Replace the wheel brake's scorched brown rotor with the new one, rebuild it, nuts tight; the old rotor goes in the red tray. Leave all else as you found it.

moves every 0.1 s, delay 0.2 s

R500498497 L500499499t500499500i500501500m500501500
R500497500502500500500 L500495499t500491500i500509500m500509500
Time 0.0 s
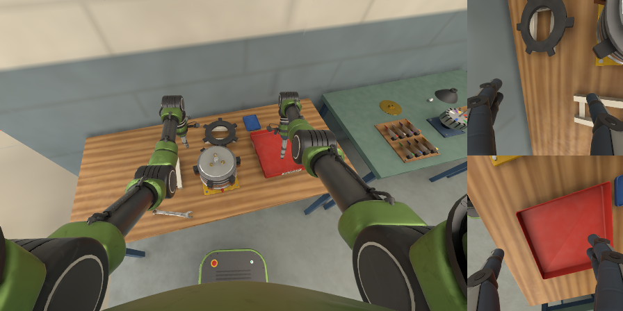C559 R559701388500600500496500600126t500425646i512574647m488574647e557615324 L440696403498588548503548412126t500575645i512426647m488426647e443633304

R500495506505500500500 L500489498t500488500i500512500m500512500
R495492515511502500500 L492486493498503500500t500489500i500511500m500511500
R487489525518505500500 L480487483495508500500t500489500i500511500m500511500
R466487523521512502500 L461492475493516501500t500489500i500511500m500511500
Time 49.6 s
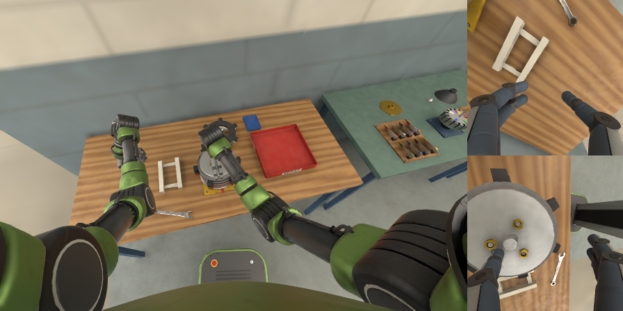C559 R480697355506597475523474406126t500425646i512574647m488574647e531647281 L383702359501600500427500431052t500535646i512466646m488466646e427642291

R526510516
R514515511
R499513508
R488507507
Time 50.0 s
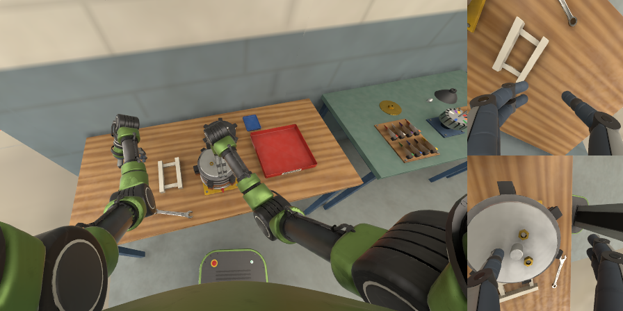C559 R486698359506597475523474406126t500425646i512574647m488574647e533647283 L383702359500600500427500431052t500535646i512466646m488466646e427642291

R483502504
R482500499
R482500492
R486500486
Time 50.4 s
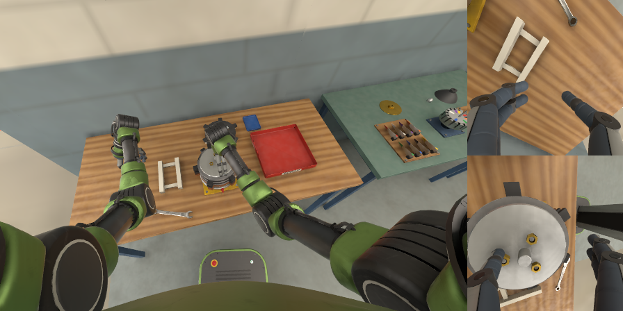C559 R483701361506597475522474406126t500422644i512574647m488574647e530645285 L383702359500600500427500431052t500535646i512466646m488466646e426642290

R494500481
R501498479t500507504
R504491482t500510505
R508484487t500512506
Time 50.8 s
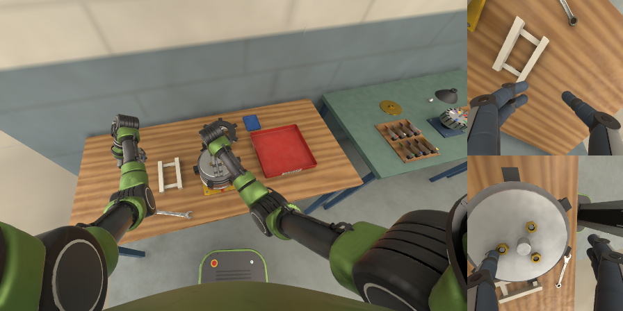C559 R480701358506597476523475406126t500417642i512574647m488574647e530646282 L383702359501600500427500431052t500535646i512466646m488466646e427642290

R519486500t500512505
R529493512t500506502
R525506515t500499499
R513515511t500496498
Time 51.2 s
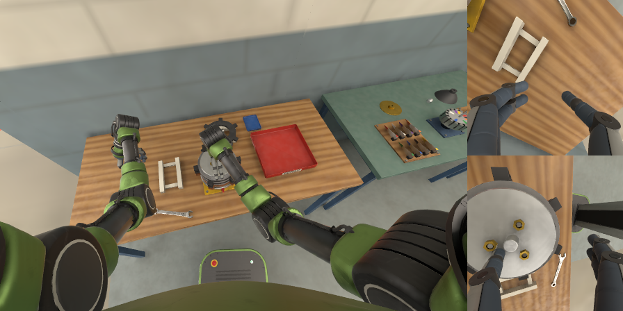C559 R482697356506597475524475406126t500428647i512574647m488574647e532647282 L383701360500600500427500431052t500535646i512466646m488466646e427642291

R497513508 L500499499
R488507506
R483501504
R482499499
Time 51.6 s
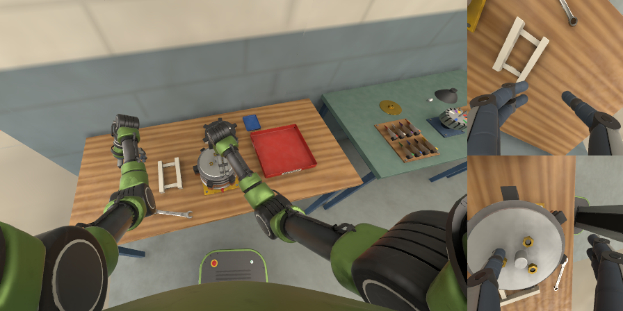C559 R485701360506597475523474406126t500426646i512574647m488574647e532646284 L383702359500600500427500431052t500535646i512466646m488466646e427642290

R482499492t500499500
R485499486
R493500481t500505502
R501499479t500507503
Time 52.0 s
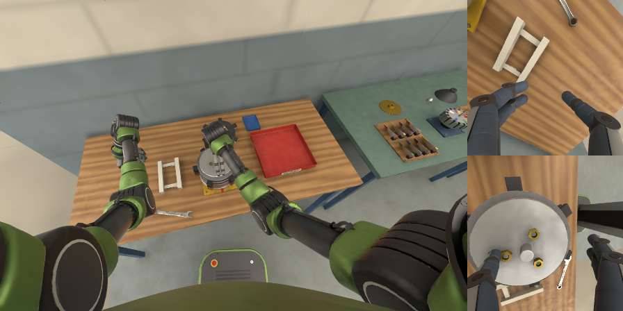C559 R480701360506597475522475406126t500419643i512574647m488574647e529645284 L383702359500600500427500431052t500535646i512466646m488466646e426642290

R504491482t500510504
R508484487t500511505
R519486500t500511505
R529493512t500505502
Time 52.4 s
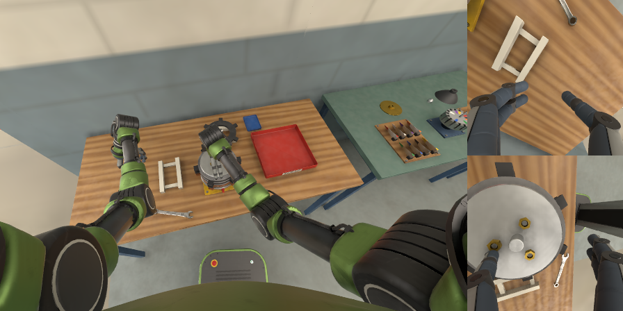C559 R480699355506597476524475406126t500424645i512574647m488574647e531647281 L383702359501600500427500431052t500535646i512466646m488466646e428642291

R525506515t500499500
R513515511t500496499
R497513508
R488507506t500498499
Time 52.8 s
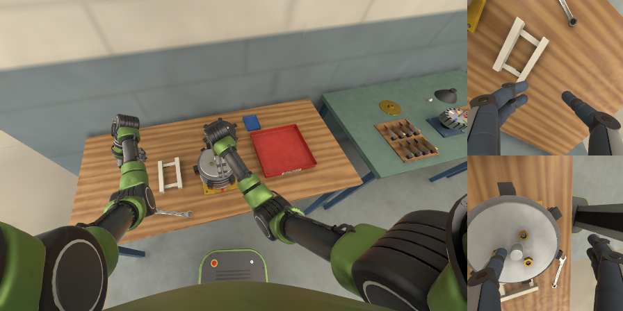C559 R486698359506597475523474406126t500428647i512574647m488574647e533647283 L383701359500600500427500431052t500535646i512466646m488466646e426641291

R483501504
R482499499
R482499492
R485499486
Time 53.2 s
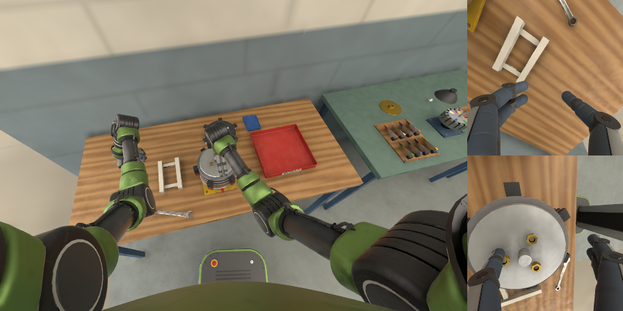C559 R484701361506597475522474406126t500424645i512574647m488574647e530645285 L383701359500600500427500431052t500535646i512466646m488466646e427642291

R493500481t500505502
R501498479t500507503
R505491482t500510504
R506484486t500511505
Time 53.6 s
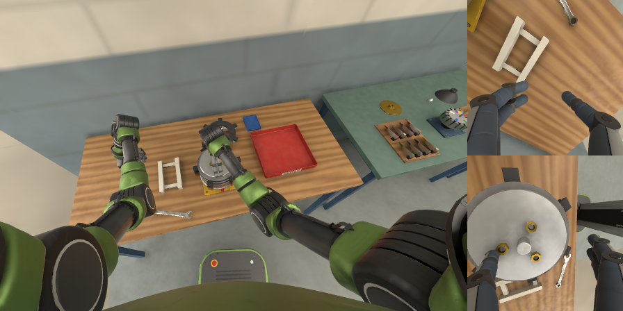C559 R479701358506597476523475406126t500418642i512574647m488574647e530646282 L383702359501600500427500431052t500535646i512466646m488466646e427642290

R505485492t500510504
Rt500505502
Rt500498500
Rt500496499
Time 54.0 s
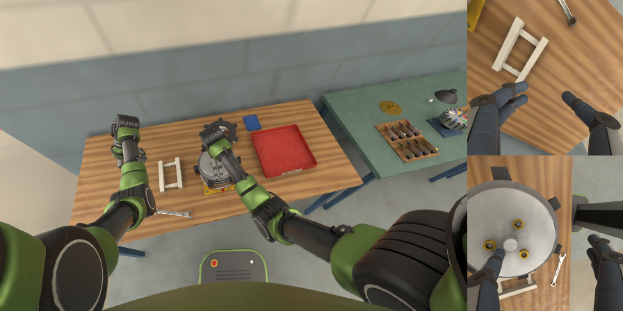C559 R480697355506597475524475406126t500429647i512574647m488574647e531647282 L383701360500600500427500431052t500535646i512466646m488466646e427642291

hold
R501499498
Rt500499499
hold
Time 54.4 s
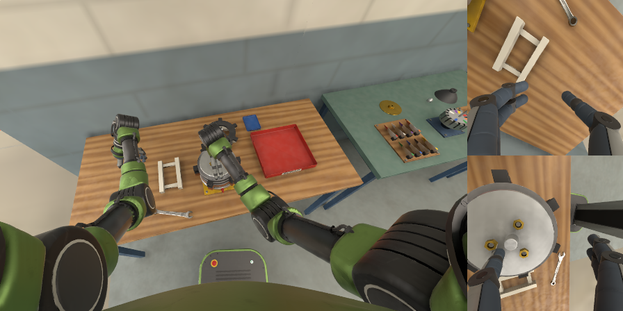C559 R480696355506597475523474406126t500426646i512574647m488574647e531647281 L383702359501600500427500431052t500535646i512466646m488466646e427642290

R502499498
hold
hold
hold
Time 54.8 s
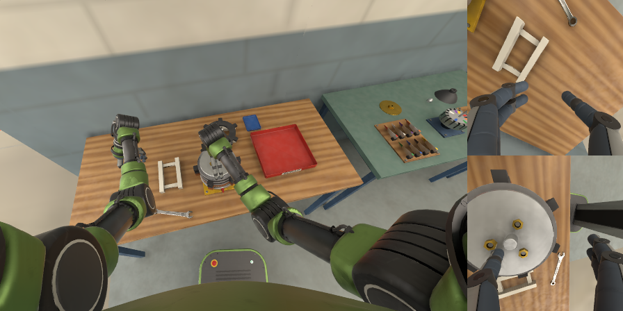C559 R480696354506597475523474406126t500425645i512574647m488574647e531647281 L383702359500600500427500431052t500535646i512466646m488466646e427642291

R515501507
R527503515
R527510516
R515516512
R499514508
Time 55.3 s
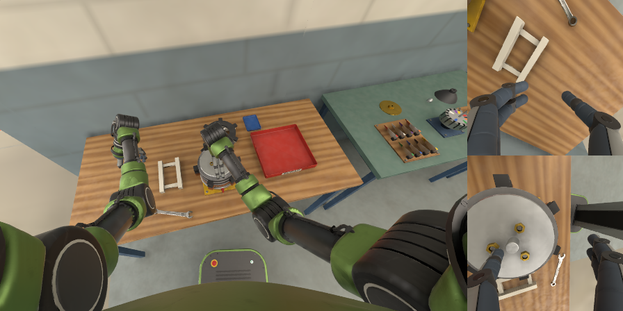C559 R485697357506597475524474406126t500425645i512574647m488574647e533647282 L383702359501600500427500431052t500535646i512466646m488466646e427642291

R488507507
R483501504
R482499499
R484499492
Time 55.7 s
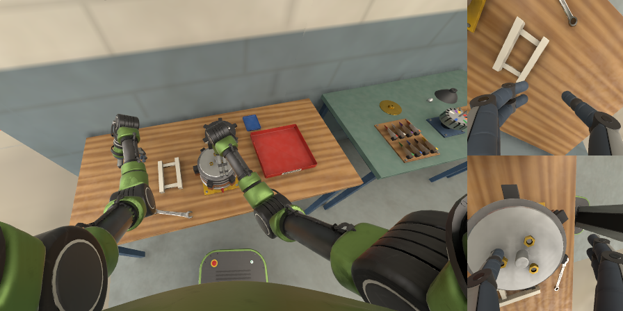C559 R485701361506597475523474406126t500425645i512574647m488574647e531645285 L383702359500600500427500431052t500535646i512466646m488466646e427642291

R487499486t500504502
R496500481t500507503
R502499479t500509504
R506491482t500511505
